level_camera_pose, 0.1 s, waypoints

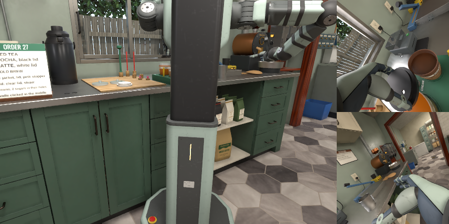R 541 39 1262, -53 18 83, 84 0 54, 81, tips 13 -16 101, 18 94 102, 3 95 103, -11 95 99. L -3 37 1493, 0 100 1, 1 1 -100, 78, tips 13 6 105, 20 -83 105, 5 -85 106, -9 -36 47. Base. Camera 1131, 0 30 95, 100 -1 0
R635510565447518583584500554081t500500500i500500500m500500500r500500500 L499509623500600501501501400078t500500500i500500500m500500500r500500500 B500500500

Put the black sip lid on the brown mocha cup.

R635510565447518583584500554080i500501499 L511508627500600501515501401063t501478503i499512502m501511500
